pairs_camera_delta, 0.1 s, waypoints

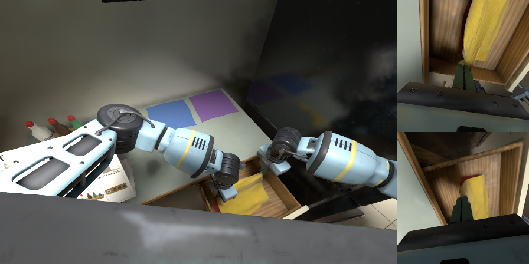R 278 165 615, 1 65 76, 40 70 -60, 2. L 85 243 582, 0 66 75, 39 69 -60, 2. Base. Head 5 50. Camera 1406, 0 -64 -77

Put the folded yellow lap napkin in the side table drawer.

R: position x=-8 y=+5 z=+34 rotation rx=+0.8 ry=+0.0 rz=-0.2 grip=-2 | L: position x=-8 y=+4 z=+35 rotation rx=+0.3 ry=-0.1 rz=-0.1 grip=-2 | base forward=+0 left=+0 turn_left=+0.0 | head pan=-0.7 tilt=-0.2
